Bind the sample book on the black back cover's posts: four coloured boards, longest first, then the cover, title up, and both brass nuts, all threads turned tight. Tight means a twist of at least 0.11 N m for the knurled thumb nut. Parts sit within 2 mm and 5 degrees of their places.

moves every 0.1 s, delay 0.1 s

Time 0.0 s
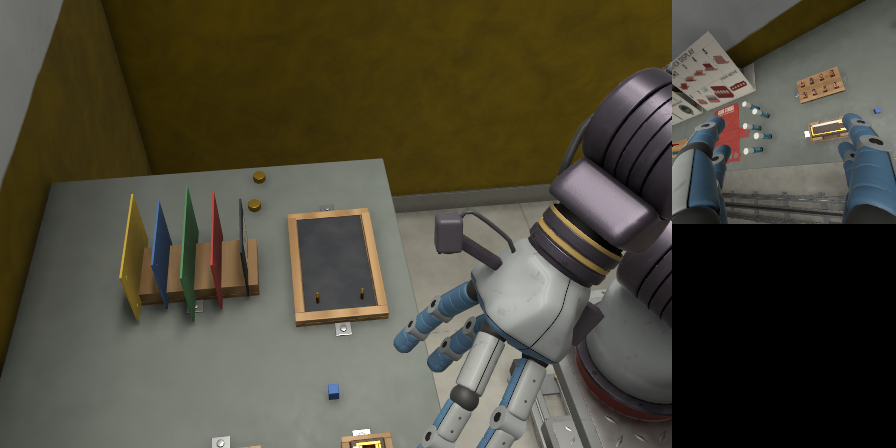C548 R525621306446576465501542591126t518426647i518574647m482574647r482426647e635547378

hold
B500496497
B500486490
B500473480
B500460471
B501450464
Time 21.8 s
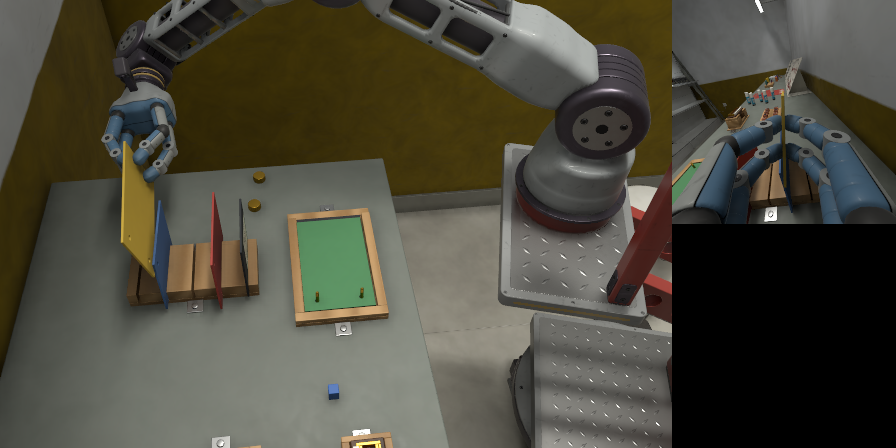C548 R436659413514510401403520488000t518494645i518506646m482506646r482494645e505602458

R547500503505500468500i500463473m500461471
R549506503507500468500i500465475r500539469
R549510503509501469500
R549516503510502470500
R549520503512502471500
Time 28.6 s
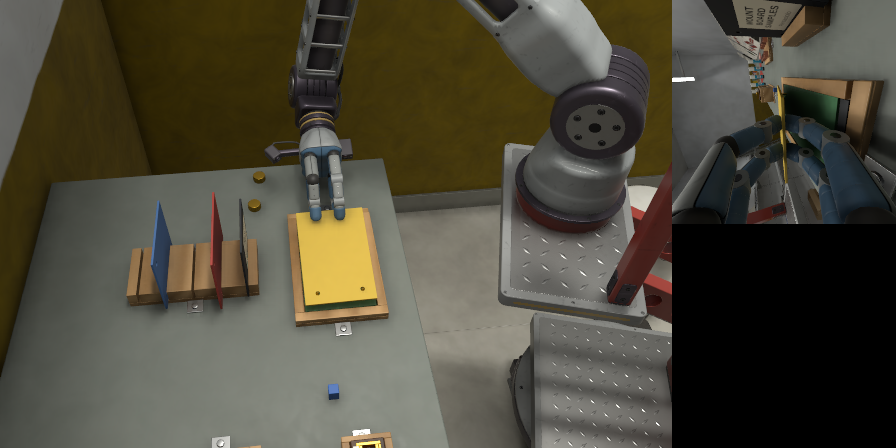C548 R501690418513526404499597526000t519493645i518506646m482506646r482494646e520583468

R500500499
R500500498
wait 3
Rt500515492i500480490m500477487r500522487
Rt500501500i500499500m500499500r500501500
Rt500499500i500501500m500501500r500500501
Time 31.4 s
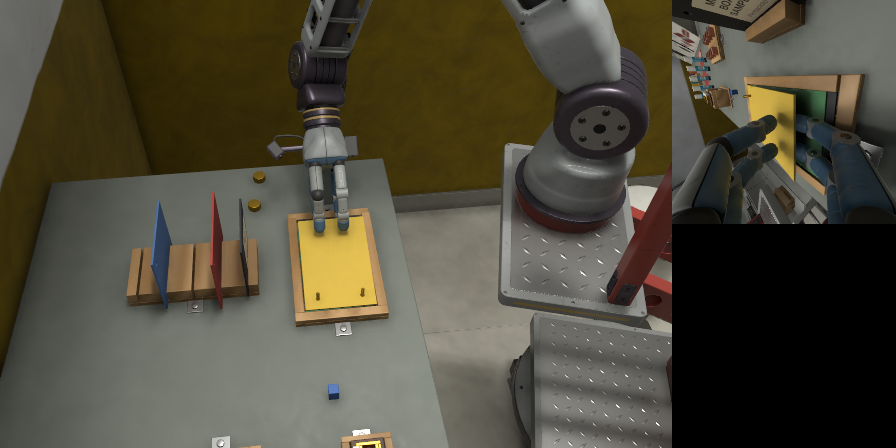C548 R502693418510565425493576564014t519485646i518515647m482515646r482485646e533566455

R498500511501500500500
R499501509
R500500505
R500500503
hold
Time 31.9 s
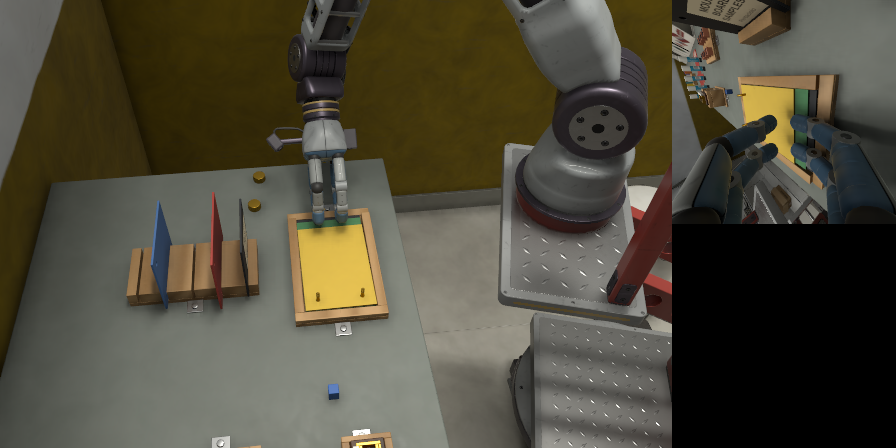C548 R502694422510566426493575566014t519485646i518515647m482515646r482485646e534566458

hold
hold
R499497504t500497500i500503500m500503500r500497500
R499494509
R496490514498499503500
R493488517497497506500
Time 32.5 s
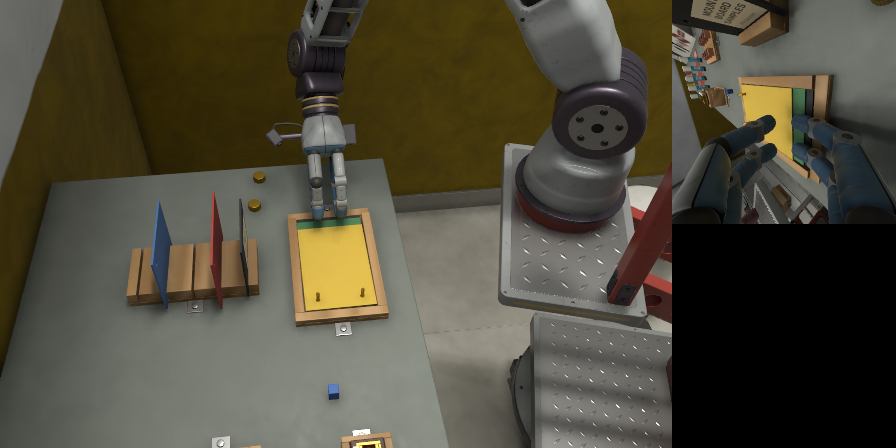C548 R502692425510566426493575566018t519483647i518517647m482517646r482483647e535566459

R488489517495495512500
R484491514492492517500
R479495509489489522500
R476498504488488527500
R474500502487488529500
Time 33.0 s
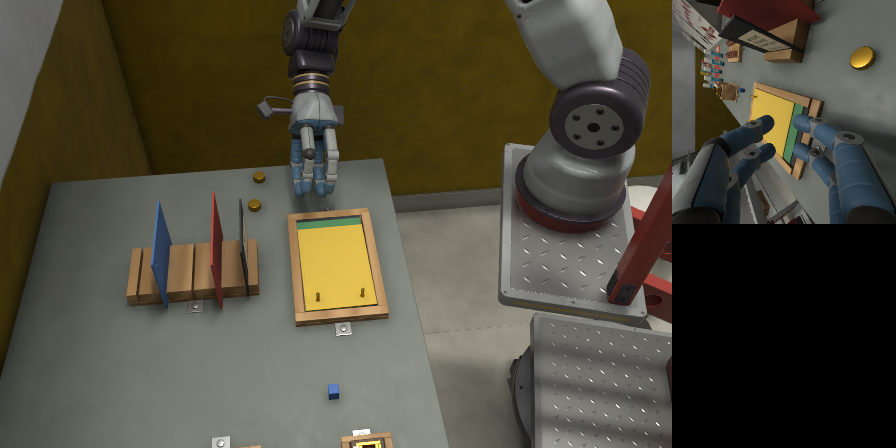C548 R494687432504558418466578553020t519482647i518518647m482518646r482482647e534568465

R474500502487488529500
R474501502487487529500
R474500501486487529500
R473500501486487529500
R474500501486487529500
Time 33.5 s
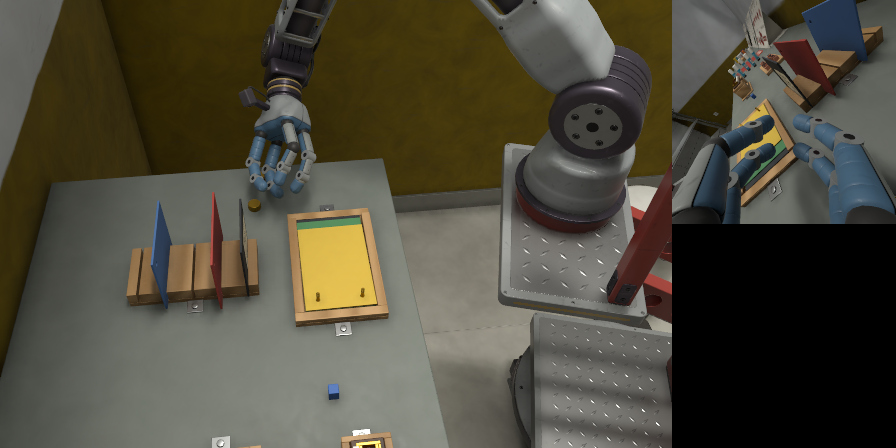C548 R480686432500536407420556522020t519482647i518518647m482518646r482482647e523582472

R474501500487488528500
R473501498487489527500
R474502494489490523500
R475504490492493517500
R479504486495496511500
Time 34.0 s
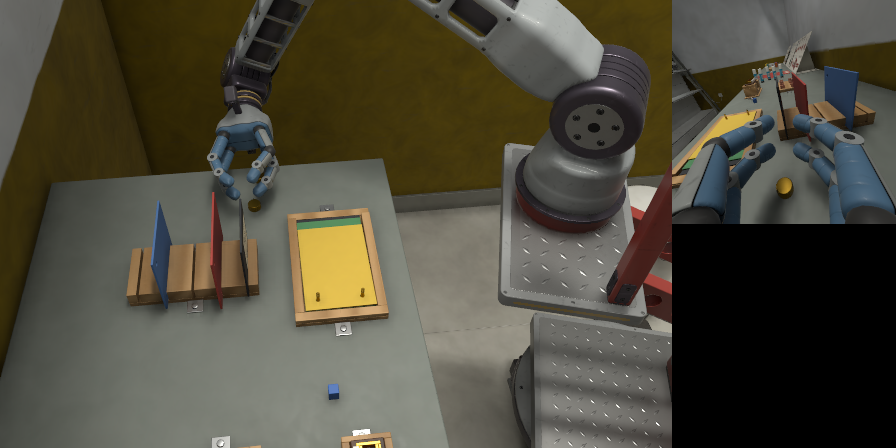C548 R466686431510514401401513492020t519482647i518518647m482518646r482482647e511600473

R483505484497498506500
R488504487
R492503491
R496501496
hold
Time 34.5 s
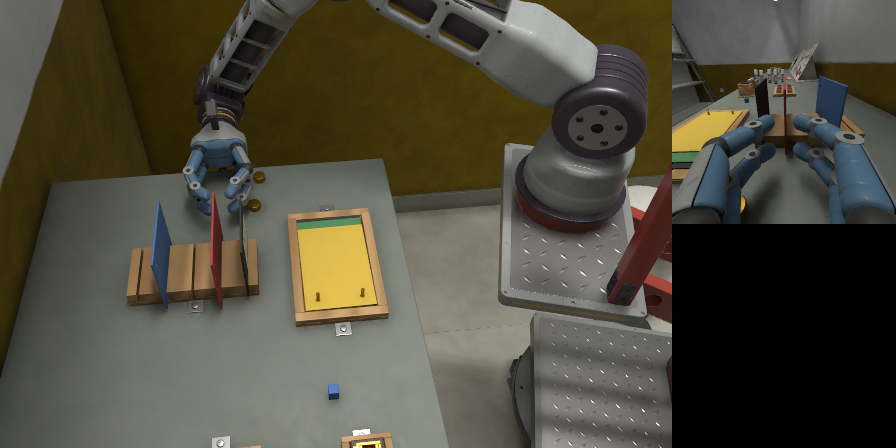C548 R458688424513510401401501487020t519482647i518518647m482518646r482482647e506607468

hold
hold
R501500497
R501500494
R501500489
R502501486
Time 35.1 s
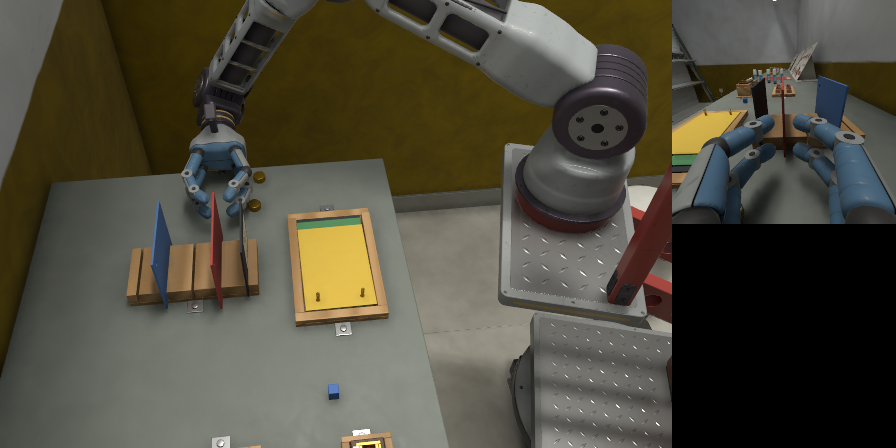C548 R458688422512510401401502488020t519482647i518518647m482518646r482482647e505607467

R502500484
R502500485t500502500i500498500m500499500r500502500
R501500489t500505500i500495500m500496500r500505500
R500500493i500495500
R500500497t500505500i500495500m500496500r500505500
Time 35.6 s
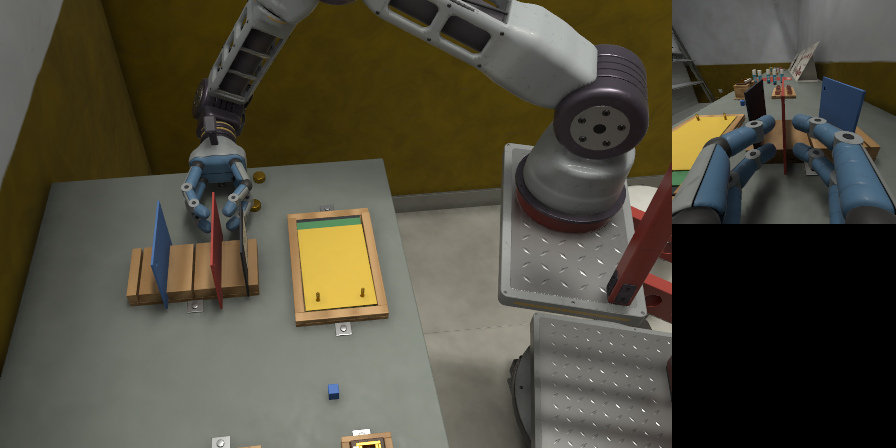C548 R459688415512510401401501488016t519484647i518516647m482517646r482483647e505605463

Rt500505500i500494500m500495500r500505500
Rt500505500i500495500r500505500
Rt500505500i500494500m500495500r500505500
Rt500505500i500494500m500495500r500505500
Rt499500500i500499499m500495500r500505500
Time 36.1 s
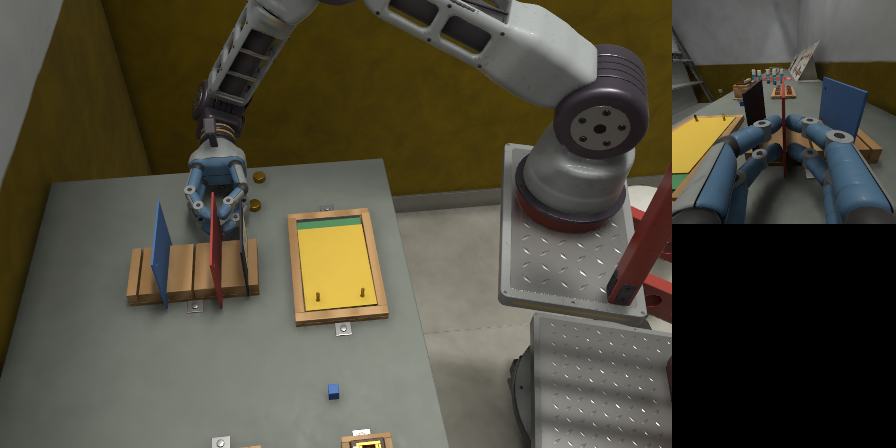C548 R459688414512510401401501488001t519492647i518509647m482511646r482491647e505605462

Rt500499500m500495500r500501500
Rt500512494i500481491m500485493r500516492
Rt500524486i500467480m500471481r500531480
Rt500532479i500458469m500461469r500541468
R500499500i500460470m500462471
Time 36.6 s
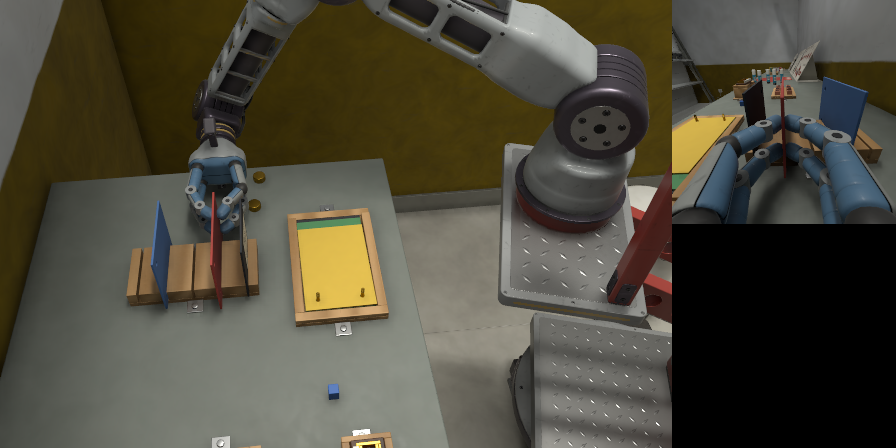C548 R459688414512510401401501488000t518493647i518506646m482507646r482493647e505605462

R500497500r500540470
R500493500t500529480
R500485500
R500478500
R500468500
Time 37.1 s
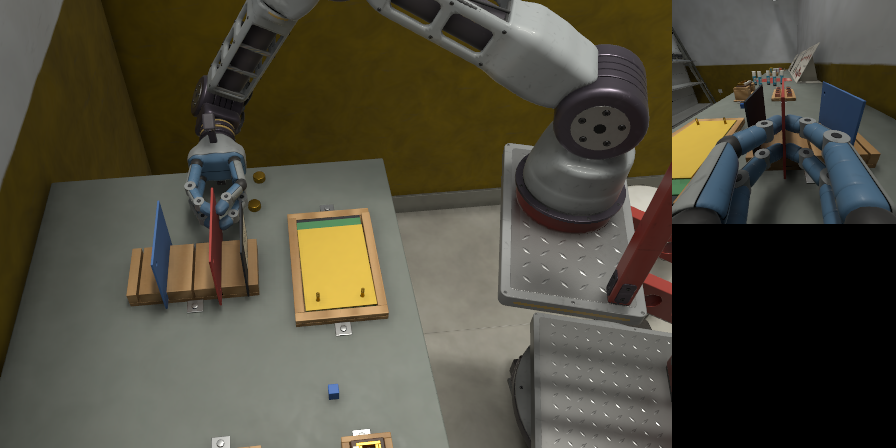C548 R459685414512510401401502488000t518494646i518506646m482506646r482494646e506603462

R501461500
R503458500500499497500
R506461500500499493500
R511470499501500488500
R515480499501500482500
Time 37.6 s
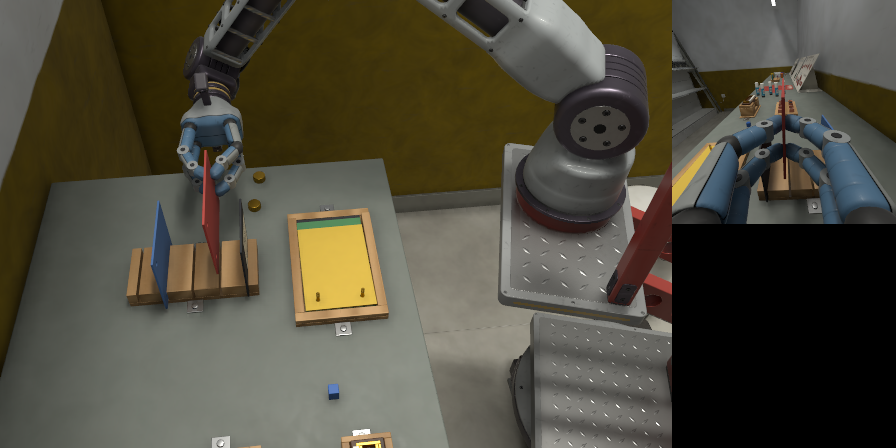C548 R460666414513510401401506487000t518494646i518506646m482506646r482494646e513589460

R520491499502500476500
R524499499503500471500
R527505499505501469500
R528509499506501469500
R529511498508502470500
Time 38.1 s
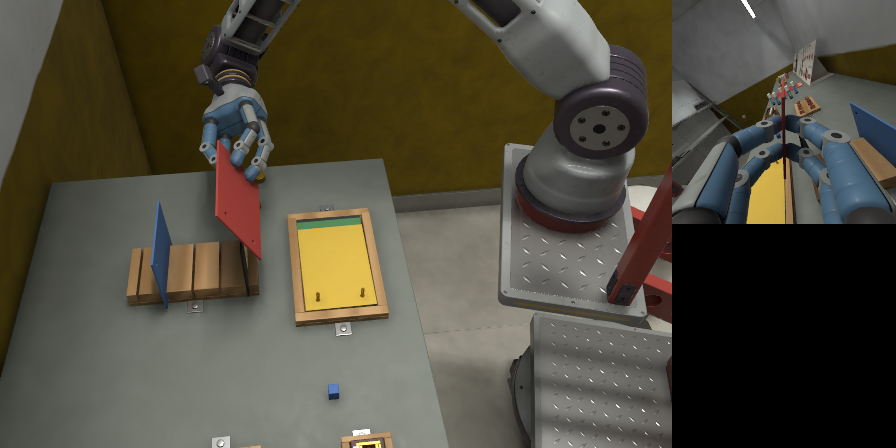C548 R470661414516509402411545490000t518494646i518506646m482506646r482494646e519582460

R528514498510503470500
R528515498511504470500
R528517498512504470500
R529516498512504471500
R528517499512504472500
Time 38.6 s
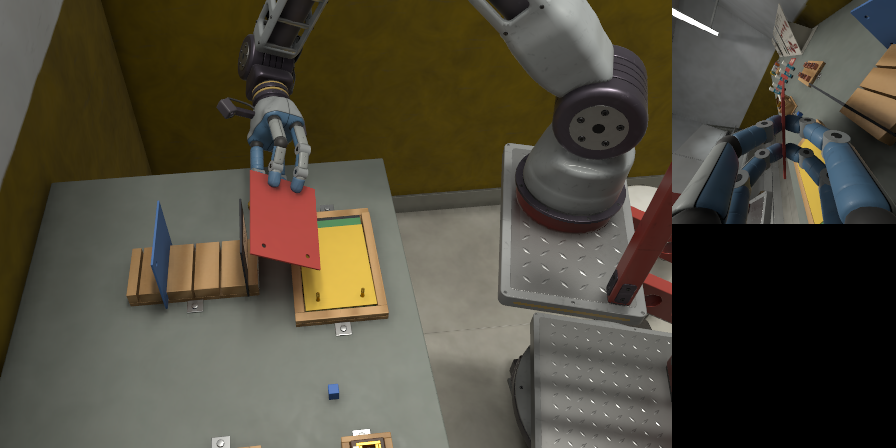C548 R487669413518519403454588509000t518494646i518506646m482506646r482494646e523577460

R526518499510503475500
R523518499508502480500
R518517499506501485500
R514515500505501491500
R509511500503501496500t500529481i500460471
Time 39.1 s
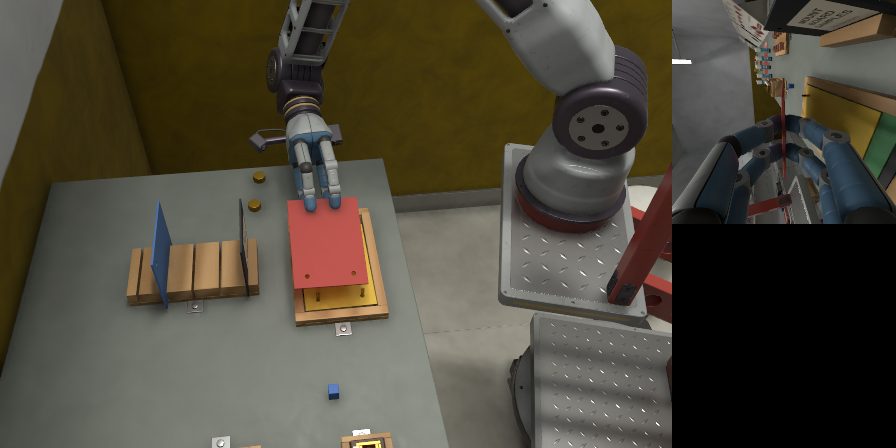C548 R500679413522527406494596527000t518494646i518506646m482506646r482494646e524576460

R505507501501500499500
R502504500
hold
R500500500
hold
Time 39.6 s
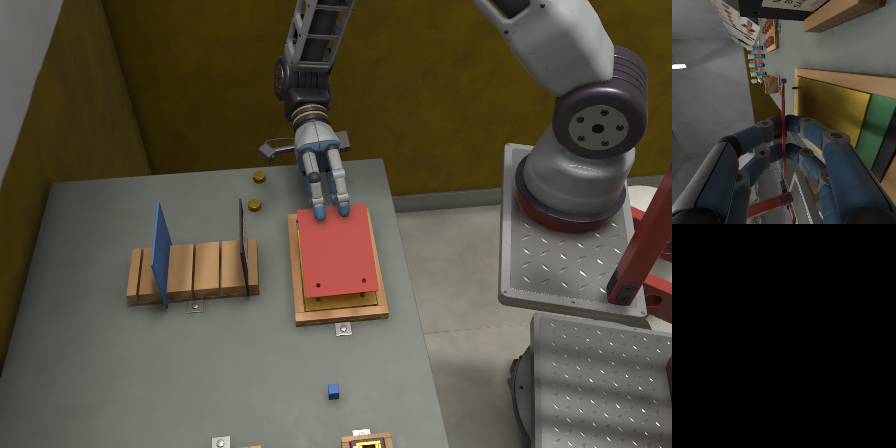C548 R503682413523529407497596529000t518494646i518506646m482506646r482494646e524577461

hold
R500502500
R500504500
R500506500
R501508500
R501509500500501501500
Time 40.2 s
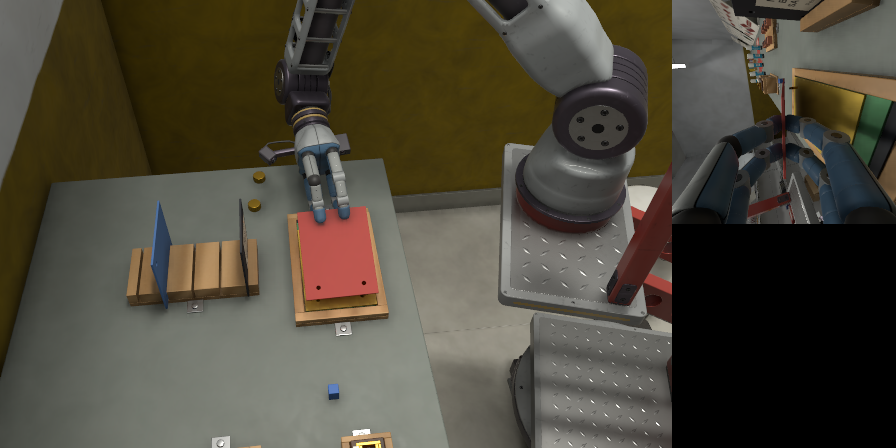C548 R503684413523529407497596529000t518494646i518506646m482506646r482494646e523578461

R500509500
R500508500500500500500
R500507500i500461472m500462471r500540470
R500504500
R500503500
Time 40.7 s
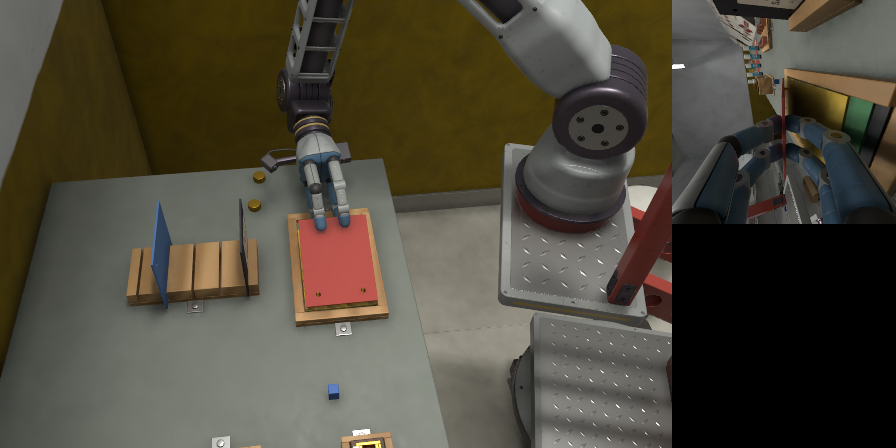C548 R503688413522529407497596529000t518494646i518506646m482506646r482494646e520581462

hold
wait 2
Rt500516492i500478489m500478488r500523488
Rt500500499i500499500m500499500r500501500
Rt500499500i500501500m500501500r500499500
hold
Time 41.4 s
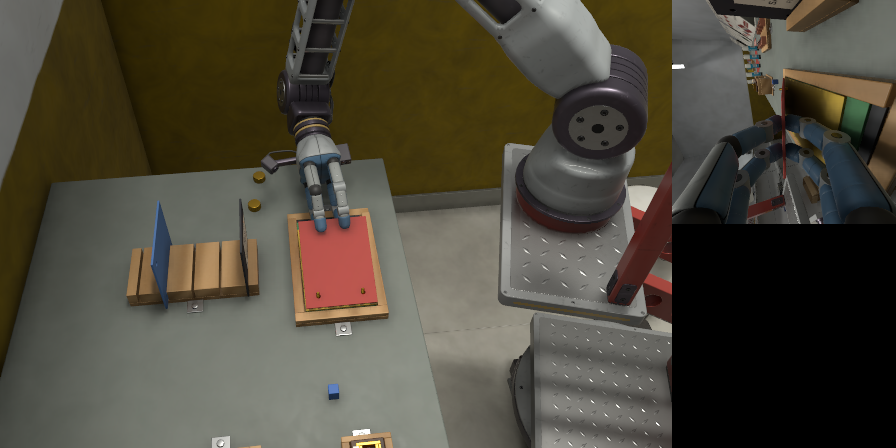C548 R503689413522529407497596529000t518493646i518507647m482507646r482493647e520581462

Rt500500499i500500499m500500499r500500499
Ri500500499m500500499r500500499
Rt500496499i500504499m500504499r500496499
Rt500493500i500507500m500507500r500493500
hold
Rt500497501m500503501r500497501
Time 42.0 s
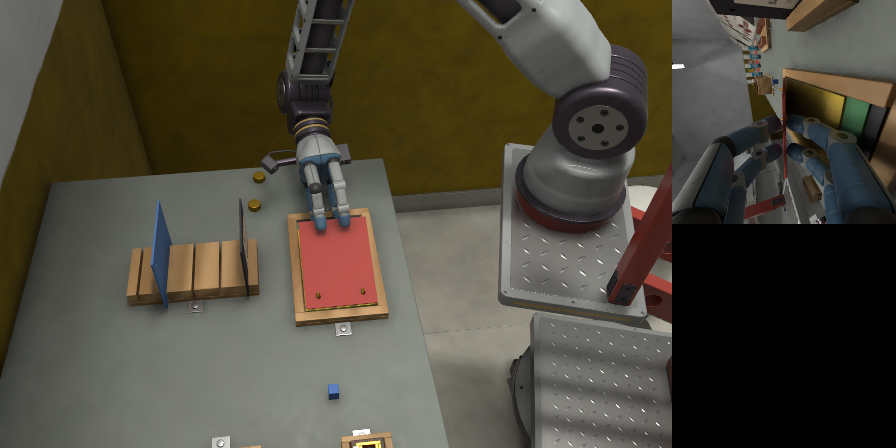C548 R503689413522529407497596529008t518488646i518512646m482512646r482488646e520581462

Ri500501500
R500500500501500500500
R500501499503501501500
R501502499507502502500
R501503498511502502500
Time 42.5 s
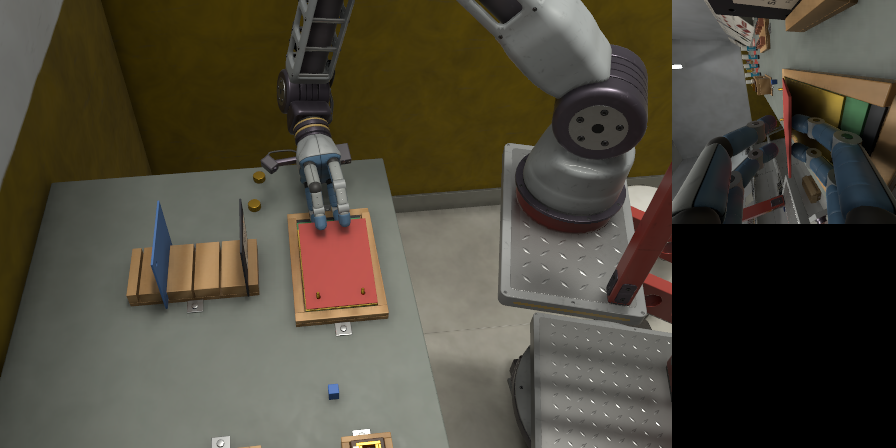C548 R503689413522531407497595531015t518485647i518515646m482515647r482485647e520581462

R501503498515503503500
R501503498517504504500
R501503498518504504500
R501504499516503503500
R501503501512502502500
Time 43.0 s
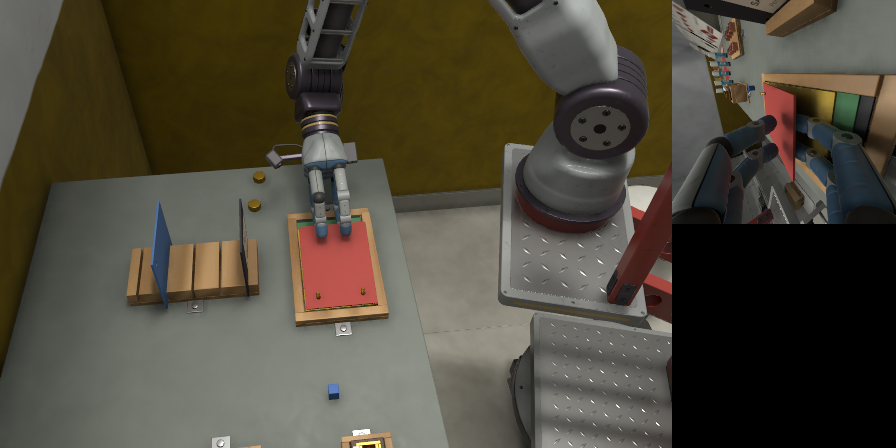C548 R503692412514555418493583555015t518485647i518515646m482515647r482485647e530569455

R500502505508502501500
R499501508504501501500i500501501
R499500510m500501500
R499500510
R499500509
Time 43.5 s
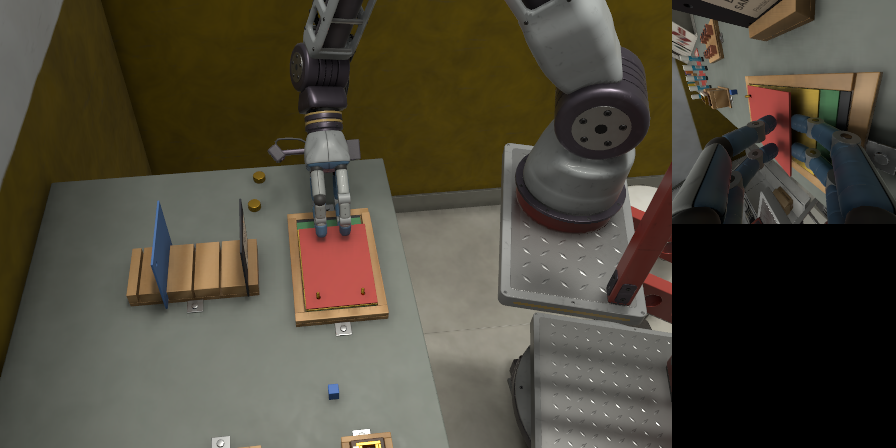C548 R503693415510566425493575565014t518485647i518515647m482515647r482485647e534565453

R499500506
R500500503
R500500501
hold
hold
R499497504t500497500i500503500m500503500r500497500
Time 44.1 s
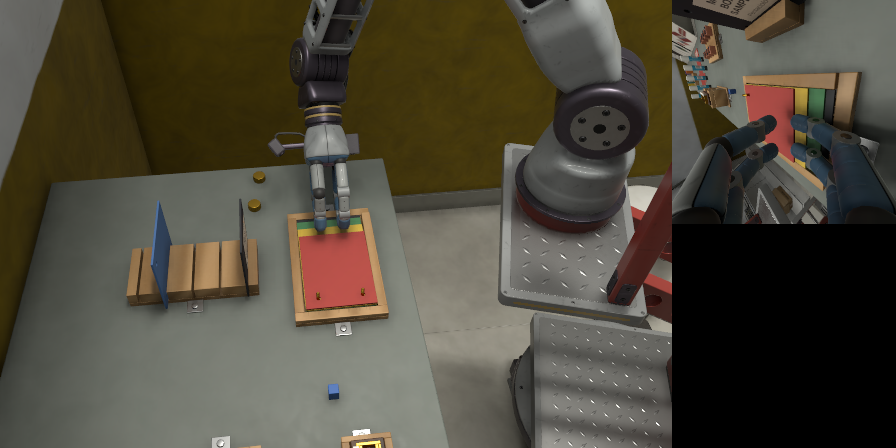C548 R503693418510566425493575565015t518485647i518515647m482515647r482485647e534565455

R498494509
R495490514499499502500
R490488517498497506500
R483489517495495512500
R475491514492492517500
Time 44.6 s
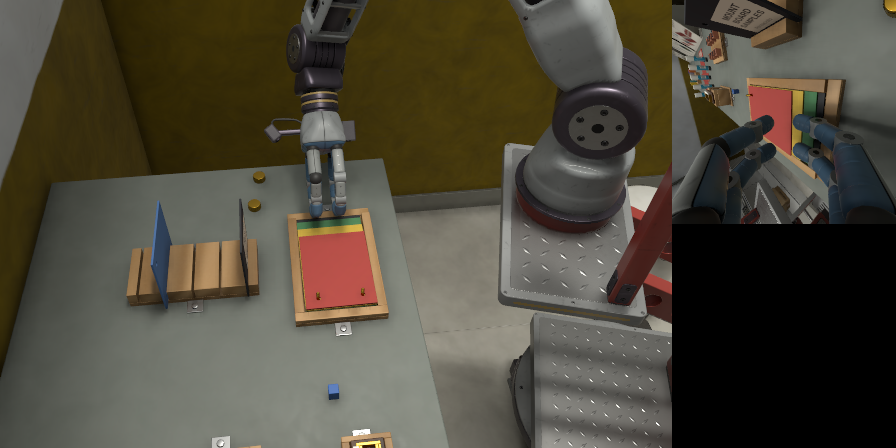C548 R500689424509565424489576564020t518482647i518518647m482518647r482483647e537564458

R467496509490490522500
R462499504488488527500
R460501502486487529500
R460501502486487529500
R459501501487488529500
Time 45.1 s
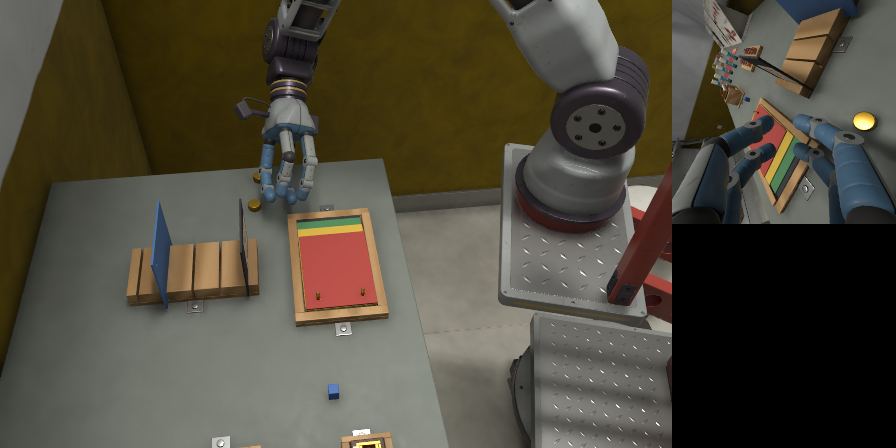C548 R482686427501550413446573542021t518482647i518518647m482518647r482482647e528574465

R459501501486488529500
R459501501486487529500
R459501501486487529500
R459501500487488529500
R460502499487489527500
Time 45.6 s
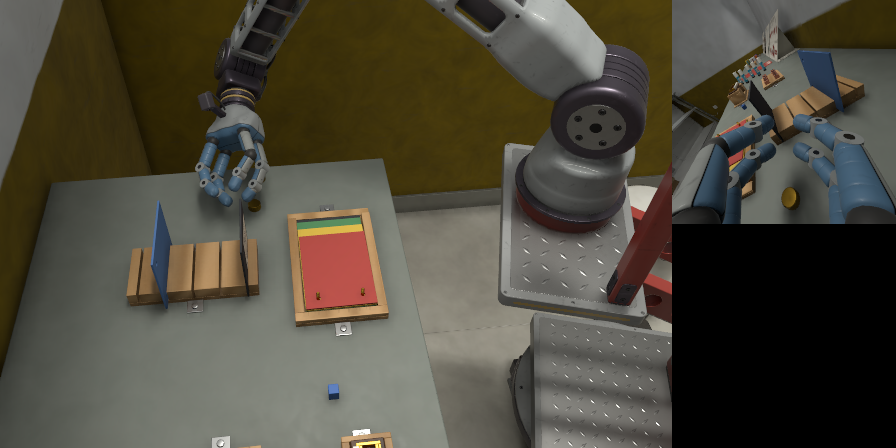C548 R460686427503526403408540508021t518482647i518518647m482518647r482482647e513594469

R463503494489491522500
R467504489492493517500
R473504486494496511500
R480505485497498506500
R487504487
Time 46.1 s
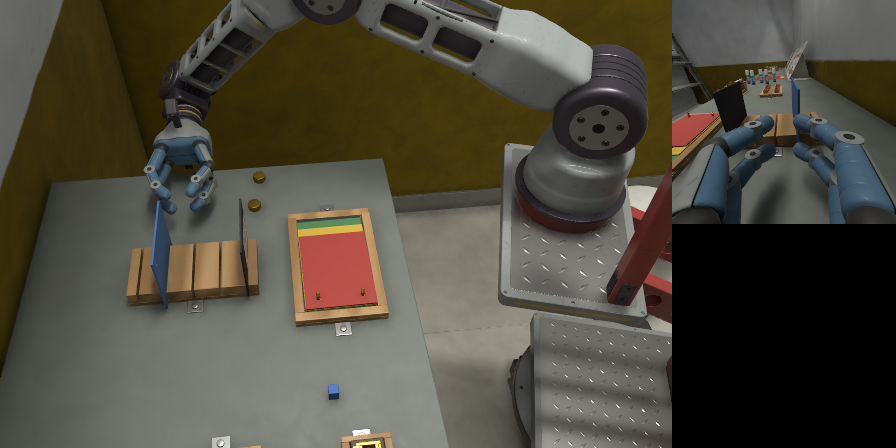C548 R442687423513511401401504488021t518482647i518518647m482518647r482482647e501617466

R492503490
R496502496
hold
hold
R500500500
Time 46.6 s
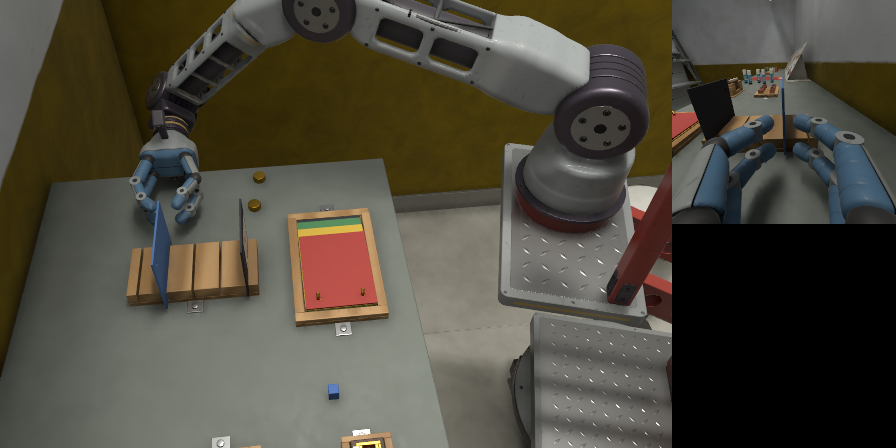C548 R438689419513510401401502488021t518482647i518518647m482518647r482482647e500620463

R500500499
R500500497
R501500494
R501500489
R501500485
R501500484
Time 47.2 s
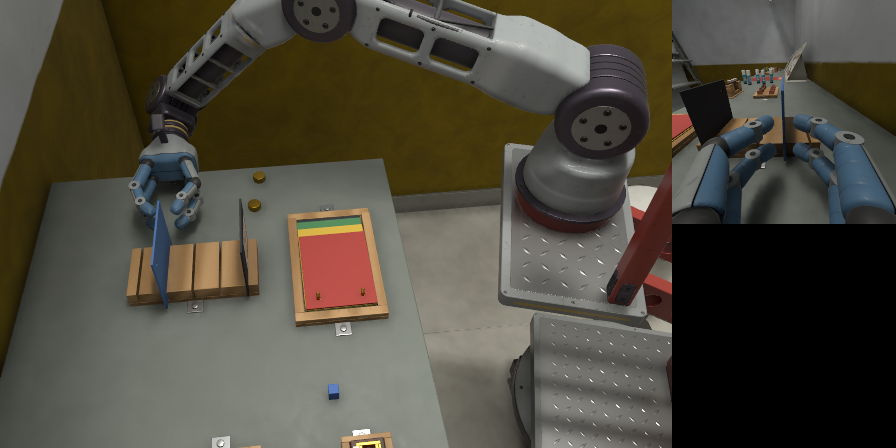C548 R438689415512510401401502488021t518482647i518518647m482518647r482482647e499620462

R502500486t500502500i500497500m500498500r500502500
R501500489t500505500i500494500m500495500r500505500
R500499493t500505500r500505500
R500500497t500505500i500494500m500495500r500506500
R501500499t500505500i500494500m500495500r500506500
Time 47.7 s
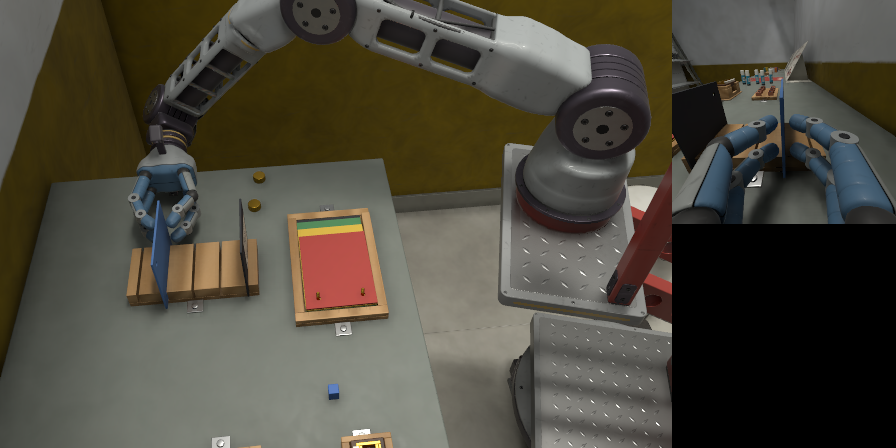C548 R439689410513510401401502488012t518486647i518514647m482515647r482486647e499618458

Rt500505500i500494500m500495500r500506500
Rt500505500i500494500m500495500r500506500
Rt500505500i500495500m500495500r500505500
Rt500501500i500497499m500497500r500502499
Rt500512494i500481490m500484492r500518491
Rt500522486i500466477m500469479r500533478
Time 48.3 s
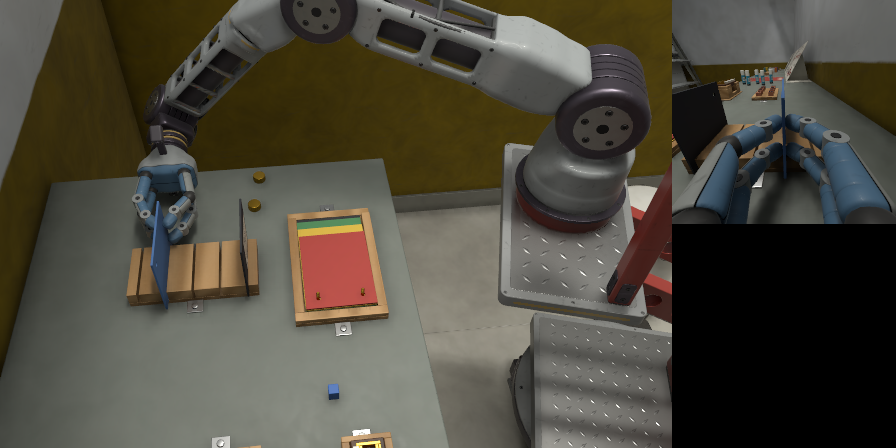C548 R439689409512510401401502488000t518492648i518508648m482509647r482492648e499617458

Rt500530479i500458467m500460469r500542467
Rt500528481i500459468m500462471r500541469
R499499500r500540470
R499497500
R500492500
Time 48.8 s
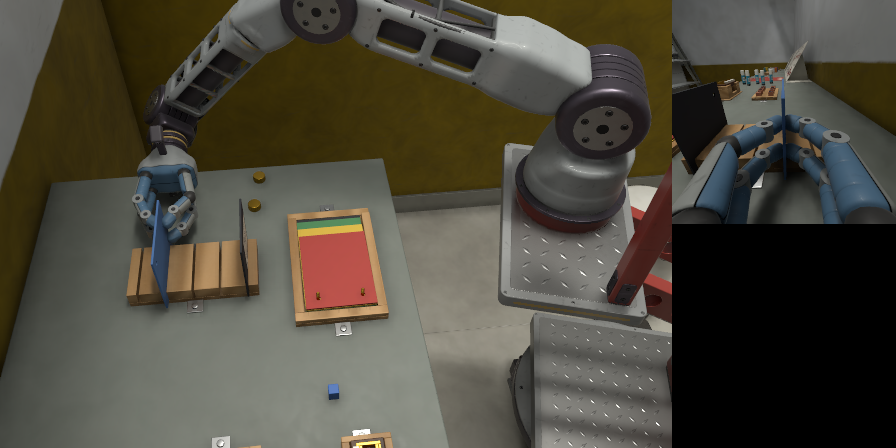C548 R439689409513510401401502488000t518494646i518506647m482506646r482494646e499618458

R500484500
R500476500
R500466500
R501459500
R506458500500500497500
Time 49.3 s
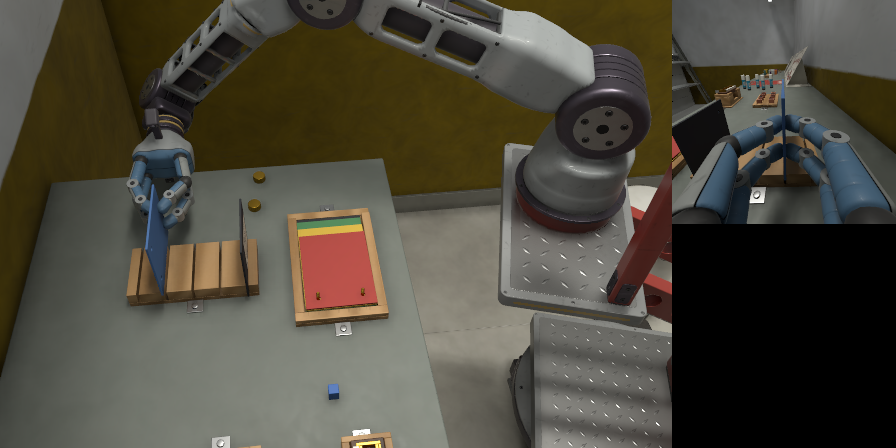C548 R439678409512511401401502488000t518494646i518506646m482506646r482494646e502610457

R512462500500500493500
R523471500501499487500
R533482499502499482500
R542492498502500477500
R548500498503500473500
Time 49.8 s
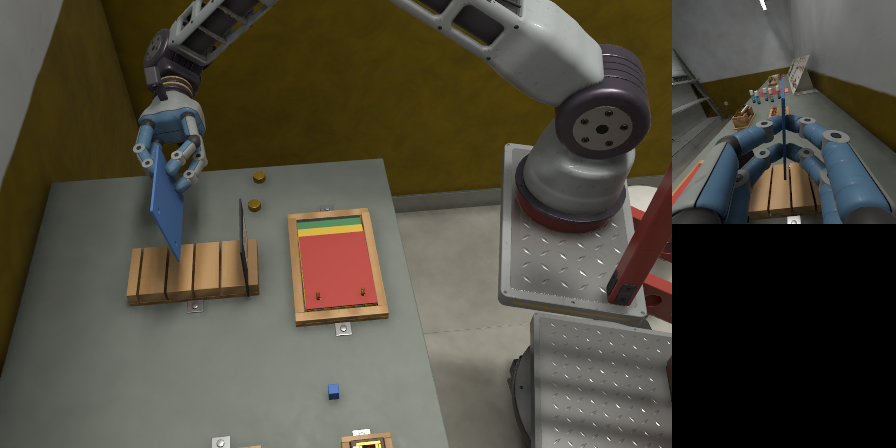C548 R448661409514510402403519488000t518494646i518506646m482506646r482494646e510593456

R549506499504500471500
R547509499506501470500
R543512499508502470500
R540514498510503470500
R536516498512504470500
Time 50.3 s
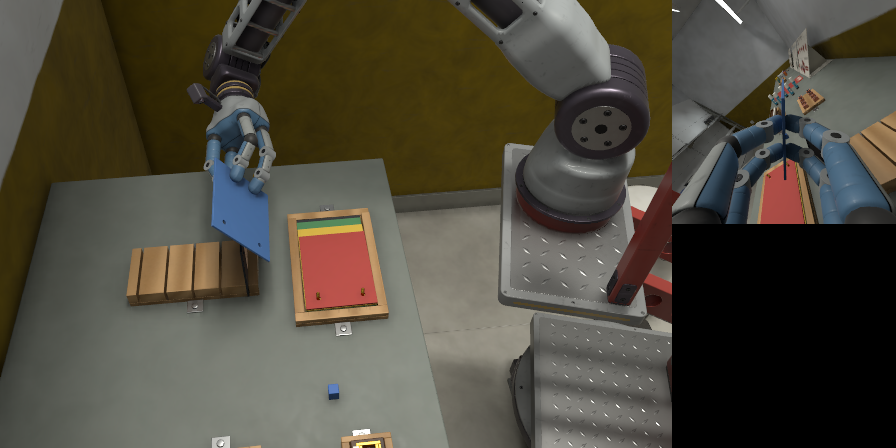C548 R473664409517512402426567495000t518494646i518506646m482506646r482494646e519581457

R534517498513504470500
R533518499513504470500
R533518499513504471500
R530518499512504475500
R527519499510503479500
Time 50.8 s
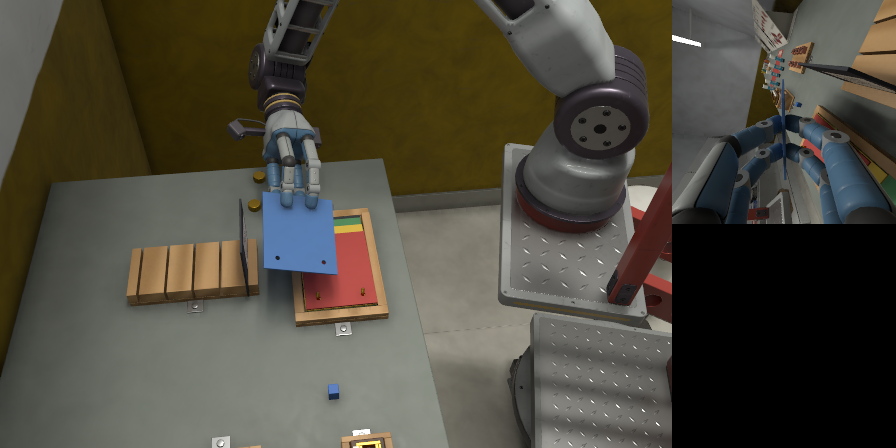C548 R492673408519525405472594519000t518494646i518506646m482506646r482494646e525574457

R521518500507502485500
R516516500504501490500
R510512500502500495500
R505508500
R502503501
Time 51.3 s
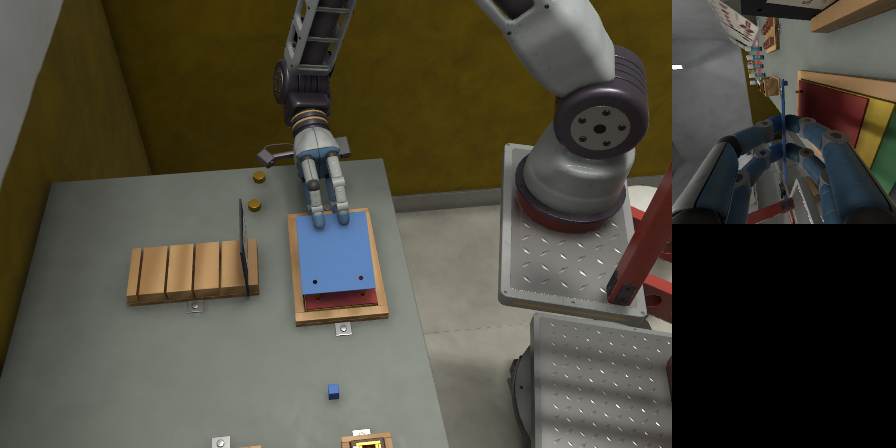C548 R503682408522531407497595531000t518494646i518506646m482506646r482494646e524575457

hold
R500500500
hold
hold
R500502500
R500504500501500500500
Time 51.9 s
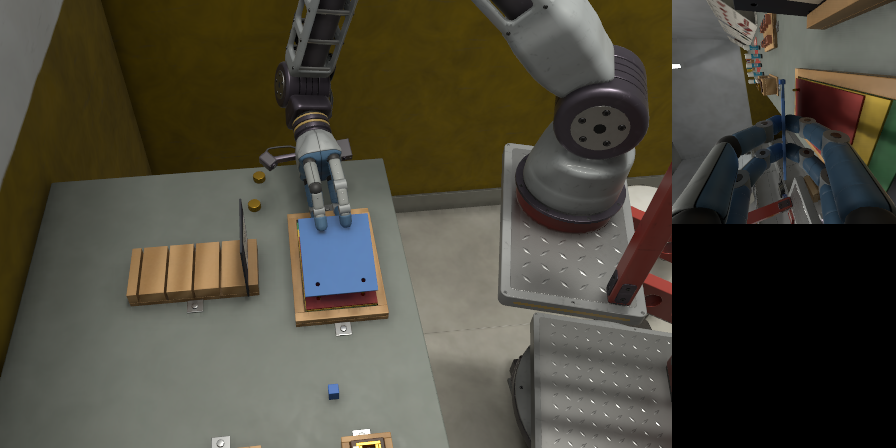C548 R503683409523531408497595531000t518494646i518506646m482506646r482494646e524576458

R500506500
R500508499
R500509499
R500508500
R500507500
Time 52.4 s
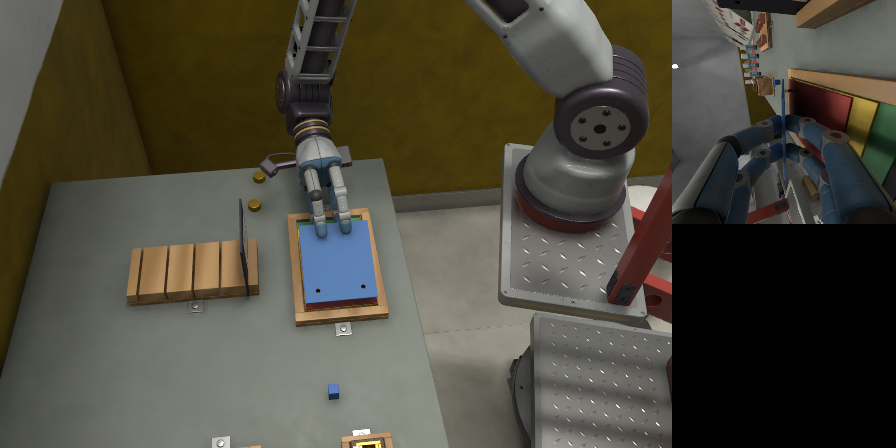C548 R503687408523532408497595532000t518494646i518506646m482506646r482494646e522578458

R500506500
R500505500
R500503500
hold
hold
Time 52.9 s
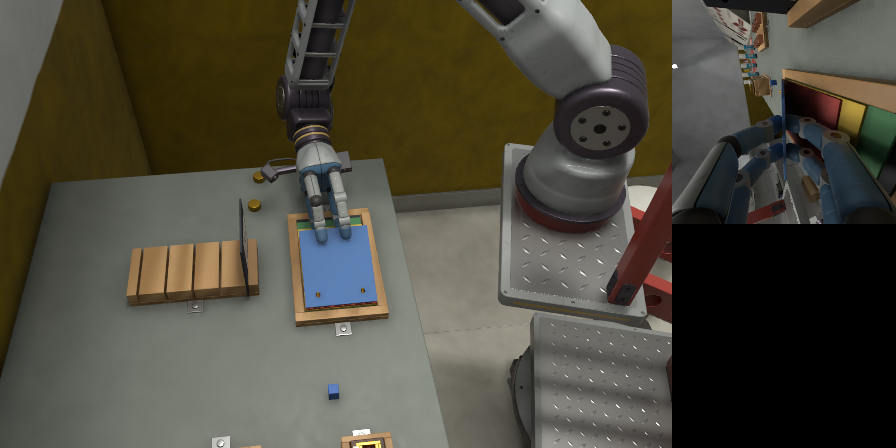C548 R503689408523532408497595532000t518494646i518506646m482506646r482494646e520580458

Rt500521487i500467478m500470480r500532479
Rt500508497i500487495m500489495r500512495
Rt500499500i500500501m500500501r500500501
Ri500501500m500501500r500499500
Rt500500499
Rt500500499i500500499m500500499r500500499
Rt500498499i500502499m500502499r500498499
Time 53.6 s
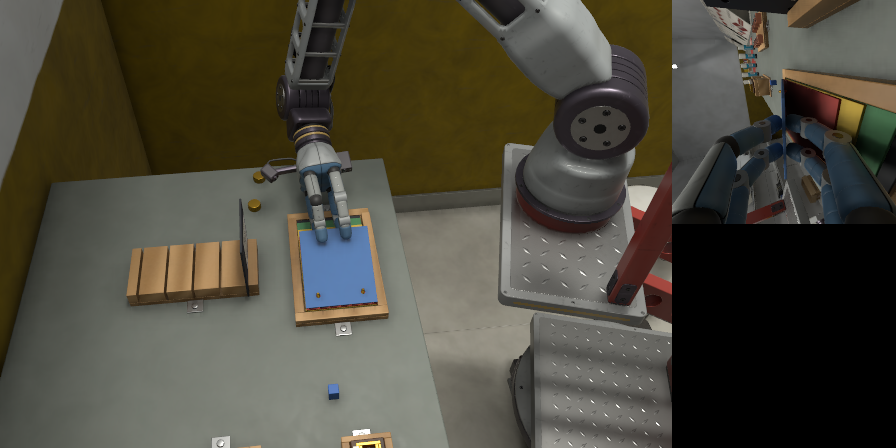C548 R503689408523532408497595532001t518492646i518509647m482509646r482492647e520580458

Rt500494500i500507499m500506499r500493499
Rt500493500i500508499m500507500r500492499
Rt500496501i500505500m500505501r500495501
Rm500502501r500498501
R500501500501501500500m500500501
